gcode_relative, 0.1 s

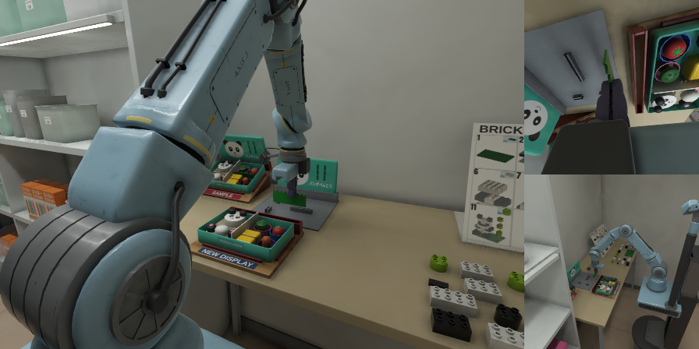R 593 45 98, 1 0 -100, -100 0 -1, 2. Base. Camera -58 -221 367, 84 46 -30, 47 -88 -3

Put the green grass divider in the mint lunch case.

G91 G1 X-24.2 Y1.4 Z3.6 A0.0 B0.0 C0.0 S0.0
